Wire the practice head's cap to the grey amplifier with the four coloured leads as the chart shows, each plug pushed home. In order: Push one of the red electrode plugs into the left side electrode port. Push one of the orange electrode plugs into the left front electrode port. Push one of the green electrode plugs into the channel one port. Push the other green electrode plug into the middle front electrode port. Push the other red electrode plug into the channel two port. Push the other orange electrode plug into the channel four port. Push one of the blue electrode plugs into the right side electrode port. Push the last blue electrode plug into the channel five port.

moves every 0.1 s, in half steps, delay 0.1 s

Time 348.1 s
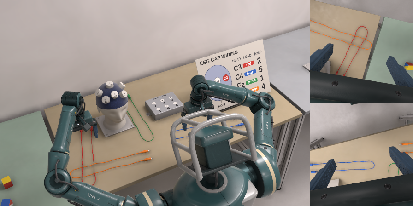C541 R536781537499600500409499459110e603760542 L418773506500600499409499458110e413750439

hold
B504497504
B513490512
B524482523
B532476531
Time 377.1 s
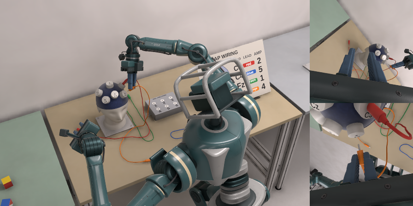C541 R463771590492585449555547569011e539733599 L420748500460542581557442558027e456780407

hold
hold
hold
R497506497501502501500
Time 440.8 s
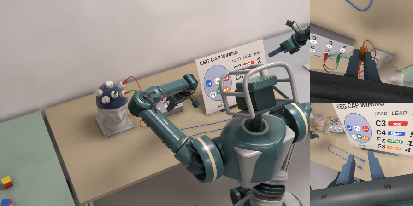C541 R628750620435571528559524577027e701767572 L506804588456588520433483428011e478738523

L481478586530490520500
L467472579530490520500
L451476570530492520500
L443494558532492521500
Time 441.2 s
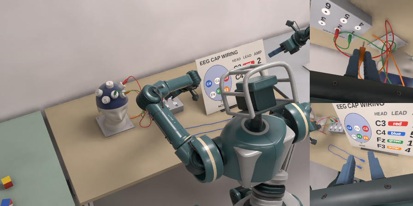C541 R628750620435571528559524577027e701767572 L502799606443575534440490421011e486738531

L459536537531494518500
L482572516528496517500
L495582502517498510500
L498570499
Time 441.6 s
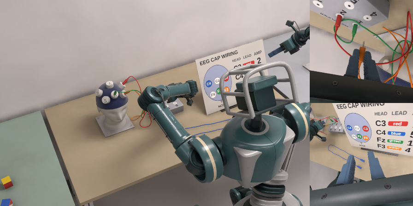C541 R628750620435571527559524577027e701767572 L495810613432557546444500417011e488745537

L498540499
L500514500500500500500
hold
L501500498
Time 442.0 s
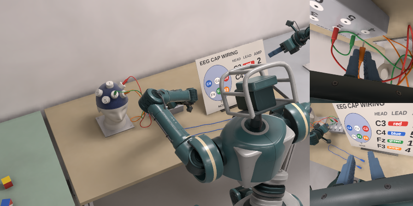C541 R628750620435571527559524577027e701767572 L495815613432557546444501417011e488748538

L498502499
L489510506
L482518512
L484520511
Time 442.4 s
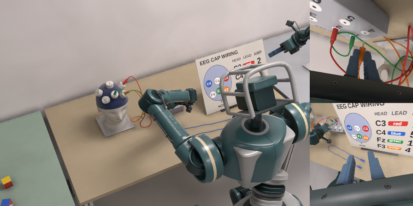C541 R628750620435571528559524577027e701767572 L494817613432557546444500417011e488749538

L491518505
hold
hold
hold
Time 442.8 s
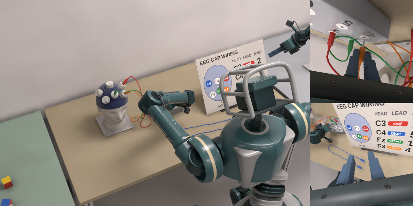C541 R628750620435571527559524577027e701767572 L492820614432557546444500417011e487751539

L500506500
L502512501
L502514501
L500512500
L500512500
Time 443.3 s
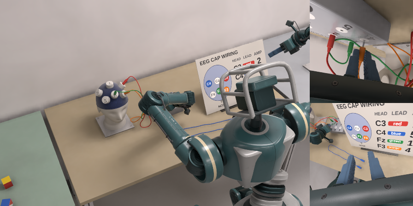C541 R628750620435571527559524577027e701767572 L492821614432557546444500417011e488752540

L500512500
hold
hold
hold
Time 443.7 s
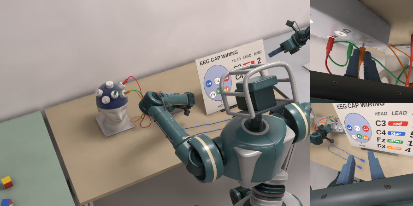C541 R628750620435571528559524577027e701767572 L492823614432556546444501417011e488753540

L501516498
L501526498
L501530498
L500532500
L500530500
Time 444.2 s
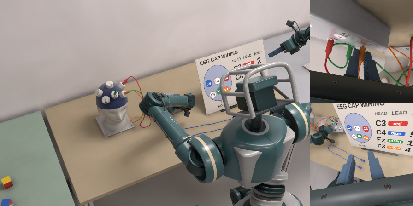C541 R628749620435570528559524577027e701767572 L492824614431555547444501417011e488754541

hold
hold
L501514498
L501506498
L501502498
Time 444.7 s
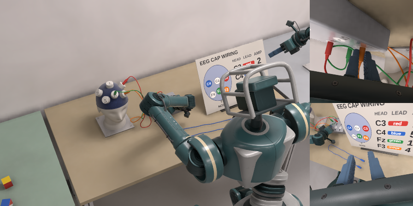C541 R628750620435570528559524577027e701767572 L492825614431555547444501417011e488755541

L500498500e501490498
hold
hold
hold
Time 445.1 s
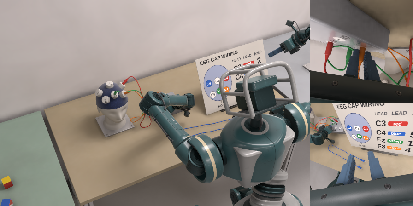C541 R628750620435571528559524577027e701767572 L492825614432557546444500417011e488754541

hold
L501498498500500500516
hold
hold
hold
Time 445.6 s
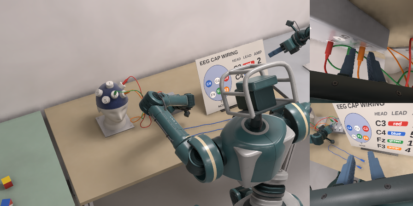C541 R628750620435571528559524577027e701767572 L492825614432557546444500417027e488753541

hold
hold
L531474479
L560450459
L575438450499500497500
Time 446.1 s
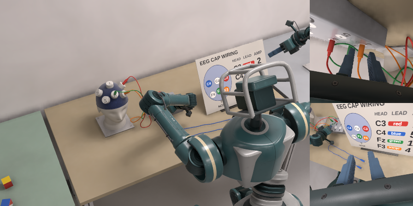C541 R628750620435571527559524577027e701767572 L496821611432557546444501417027e488752540

L572442451499500493500
L565448457497498481500
L558454463494496469500
L558460469492494464500
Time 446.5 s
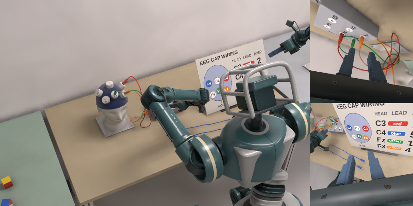C541 R628750620435571527559525577027e701767572 L511810602437564545445505417027e490743538

L560462474493492462500
L561466477492490464500
L560470479492488464500
L563474482492488464500
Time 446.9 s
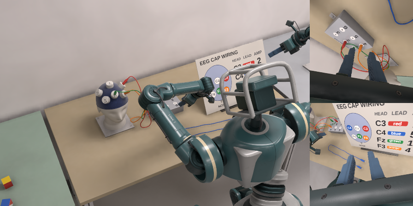C541 R628750620435571527559524577027e701767572 L523802596454581538453514413027e488740534

L567480488491486465500
L568488495493486466500
L568496500493486466500
L567504506494484464500
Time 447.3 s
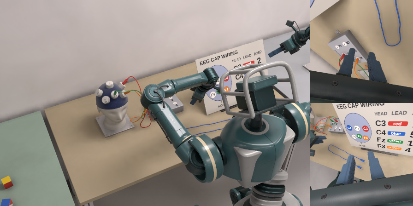C541 R628750620435571528559524577027e701767572 L537798594473592530467520408027e490741536

L566512514493484466500
L561520521495484467500
L559524524496484465500
L556526523496484465500
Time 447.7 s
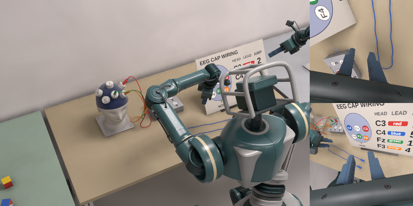C541 R628750620435571528559524577027e701767572 L551801598493597524483522404027e493746541

L556528521496484465500e510534517
L557530519496484465500
L561530516496484465500
L561528514496486465500
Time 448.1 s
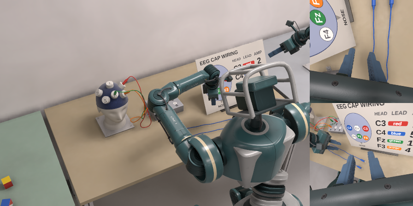C541 R628750620435571527559524577027e701767572 L565808602518596520503520402027e495756546

L560526512498486466500
L561526510496486465500
L563526506496488465500
L566528505497490463500
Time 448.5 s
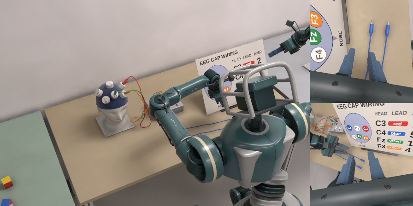C541 R628750620435571528559524577027e701767572 L576813604537591520516515402027e496764548

L565530503495490463500
L558536502494492464500
L549544502494492464500
L530554502496494470500
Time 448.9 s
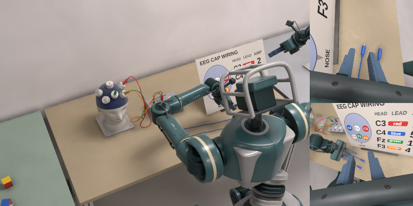C541 R628750620435571527559524577027e701767572 L590820605558579520525506403027e497776549

L511558500496496479500
L502538501498500490500
L500514500
L500500500500500500500
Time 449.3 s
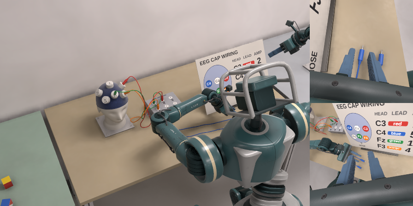C541 R628750620435571527559524577027e701767572 L592829605567571519527500404027e497788547

hold
L500504500
L510522498500502500500
L521538498
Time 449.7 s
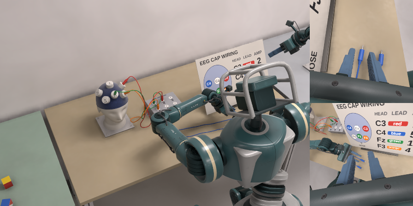C541 R628750620435571527559524577027e701767572 L592830605567571520528500404027e497788547

L516538498501502498500
L507526499501502498500
L500514500
hold
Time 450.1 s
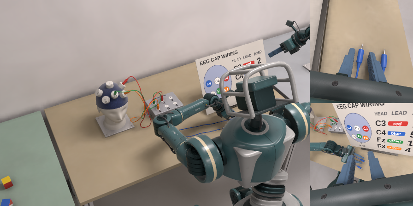C541 R628750620435571528559524577027e701767572 L595837605568571519526500403027e499793547

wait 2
L499500502
L499504502
L501506503
L502508501
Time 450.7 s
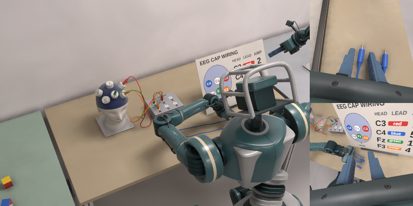C541 R628750620435571527559524577027e701767572 L595838605568571519526500403027e500793547

L500508500
L500508500
L500500500
hold
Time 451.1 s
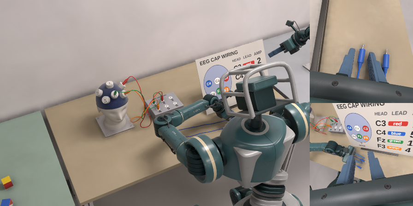C541 R628749620435571528559524577027e701767572 L595838605569570519526500403027e500794547

hold
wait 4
L500502500500502500473
hold
hold
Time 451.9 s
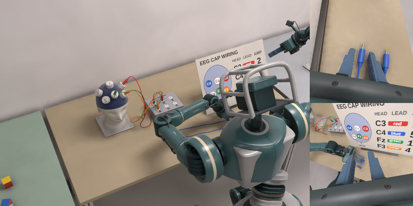C541 R628750620435571528559524577027e701767572 L595838605568571518525500403026e500794547

hold
hold
L500502500
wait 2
L492458499503496503500
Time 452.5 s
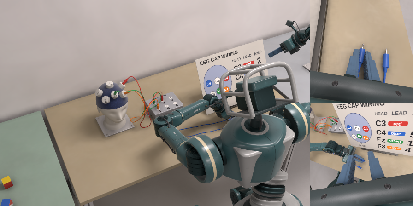C541 R628750620435571528559524577027e701767572 L595838605569570518525500403011e500794547

L478418495506492505500
L445416486515488511500
L414440477519482517500
L396456473520480520500
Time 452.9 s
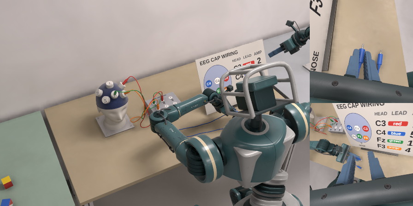C541 R628750620435570527559525577027e701767572 L590826604564572526530507405011e493784546

L392462471521482522500
L392464471520484524500
L390466472517484525500
L388466472517484525500
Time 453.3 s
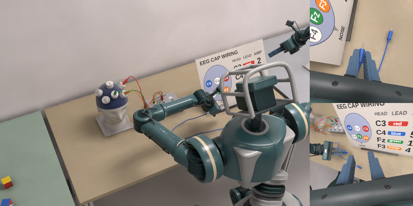C541 R628750620435570527559525577027e701767572 L565816597546576547541529413011e474771531

L387468469515488526500e447458423
L389468470514490528500
L387470469514492528500
L388472467512494527500
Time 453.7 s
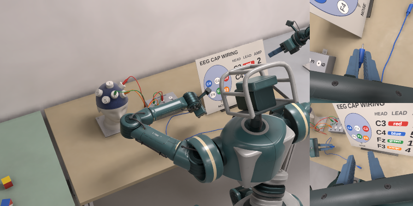C541 R628750620435570527559525577027e701767572 L544810591529576558542544421011e466765518

L387472465510498526500
L390472462507502527500e471488399
L388474461507504527500e479494396
L392478458507504527500e483502392
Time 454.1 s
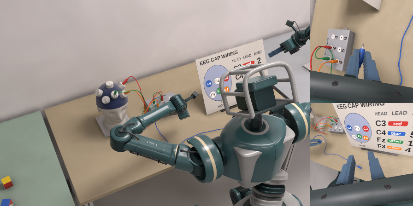C541 R628750620435570527559525577027e701767572 L521804584513575564533558425011e458762498

L395482455508508526500
L394484448508510526500
L397488445506512525500
L397484452506516525500
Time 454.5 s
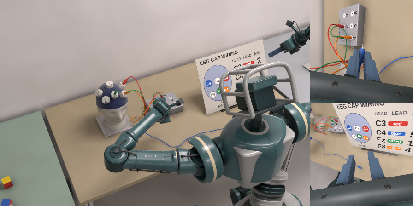C541 R628750620435570527559525577027e701767572 L495799573502572569515568428011e456767467

L394478463506518525500
L393470479505520522500
L393464489505522522500
L394458501507524523500
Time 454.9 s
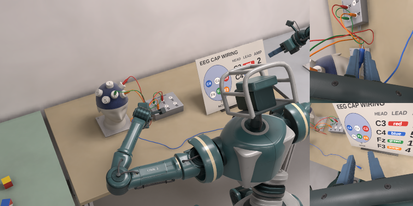C541 R628750620435570527559525577027e701767572 L473794566501569572493572431011e460771453

L396456508509524524500
L398452513509524524500
L398450518509526524500
L400448523510526522500
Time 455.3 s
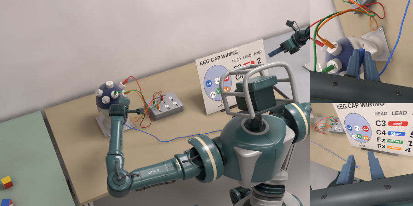C541 R628750620435571528559524577027e701767572 L451784568503565576470573439011e459770456

L403448525509522519500e489474550
L403446527506512511500e488468560
L404444529
L407452531
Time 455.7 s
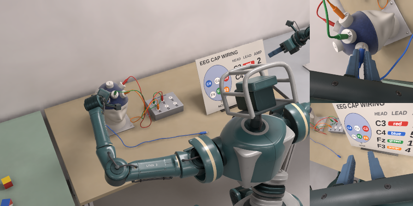C541 R628750620435571528559524577027e701767572 L432774572507561579455572448011e457765464

L414456531
L426466533
L444480536
L484508535
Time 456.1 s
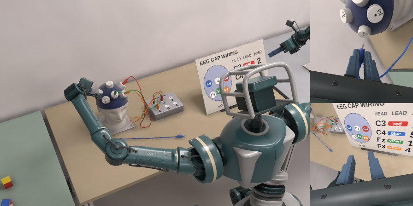C541 R628750620435571528559524577027e701767572 L414765579507561579455572448011e456759483

L521532527
L523528512500500500500
hold
L502500501
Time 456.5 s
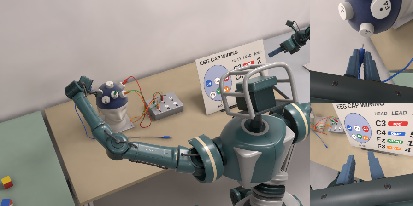C541 R628750620435571528559524577027e701767572 L415768584506561579455572447011e457759486

L502500501
hold
L499502502
L501516512
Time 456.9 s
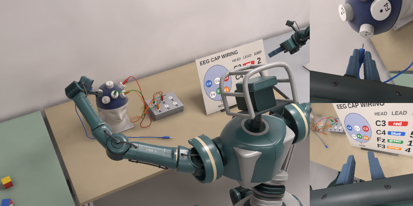C541 R628750620435571527559524577027e701767572 L415768584507561579455572448011e457759487

L503528523
L505528522
L505518513
hold
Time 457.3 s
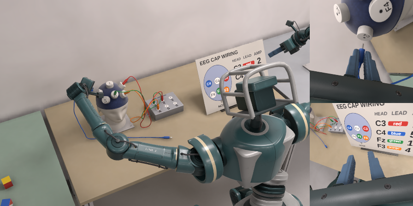C541 R628750620435571527559524577027e701767572 L415773588507561579455572448011e456761488

L502502501
hold
hold
L500500500
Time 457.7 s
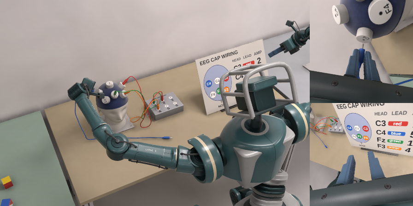C541 R628750620435571527559524577027e701767572 L416774588507561579455572448011e456761488

hold
hold
hold
L504504500
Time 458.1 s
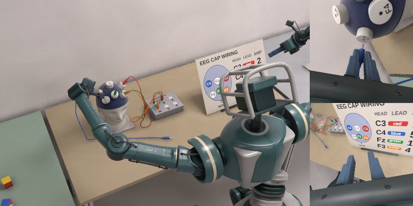C541 R628750620435571527559524577027e701767572 L416774588507561579455572448011e456761488

L510508502
L509508504
L509508504
L507508503
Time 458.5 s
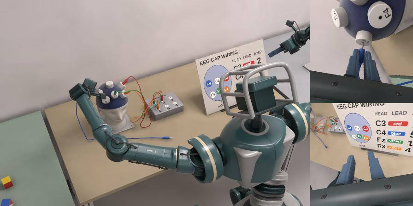C541 R628750620435571527559524577027e701767572 L418775589507561579455572448011e456762487

L507508503
hold
hold
hold
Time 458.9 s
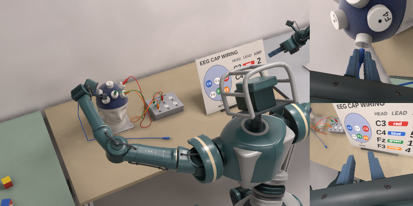C541 R628750620435571527559524577027e701767572 L418776589506561579455572448011e456762486

hold
hold
L511510505
L516516507
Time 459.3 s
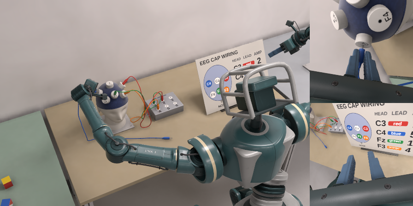C541 R628750620435571528559524577027e701767572 L419776589506561579455572448011e456763486

L520520509
L520520509
L520520509
hold
